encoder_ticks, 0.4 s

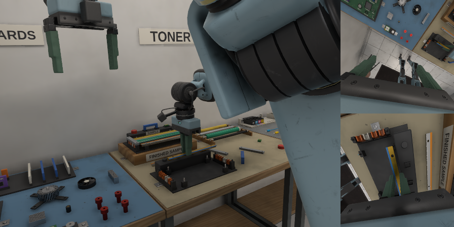R joints 101 24 -97 93 -99 80 -4, 486 -85 76, -1 0 -100, 96 -26 -1, 14. L joints -3 139 36 107 133 -80 39, 426 284 386, 0 0 -100, 0 -100 0, 110. Torso joints 458. Base. Camera -39 533 384, 68 -70 -21, -73 -69 -5
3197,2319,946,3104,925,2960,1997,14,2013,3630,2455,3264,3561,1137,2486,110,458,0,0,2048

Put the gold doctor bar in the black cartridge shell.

3183,2278,942,3059,910,2949,2005,0,2013,3629,2455,3265,3561,1137,2486,110,458,0,0,2048
